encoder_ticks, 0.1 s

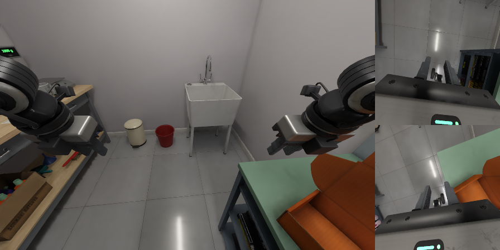R joints 124 71 -105 135 -88 85 -117, 368 -250 1127, 34 0 -94, 0 -100 -1, 34. L joints 135 69 -119 135 -87 81 -117, 368 250 1125, 34 0 -94, 0 -100 0, 34. Torso joints 482. Base. Head 0 35. Camera 130 0 1372, 82 0 -57, 0 -100 0
3456,2857,850,3583,1042,3016,722,34,3589,2834,697,3582,1060,2966,717,34,482,0,0,2048,2047,2441

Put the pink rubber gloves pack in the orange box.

3455,2856,851,3582,1042,3015,723,34,3589,2833,698,3582,1060,2966,718,34,482,-52,-1,2078,2048,2439
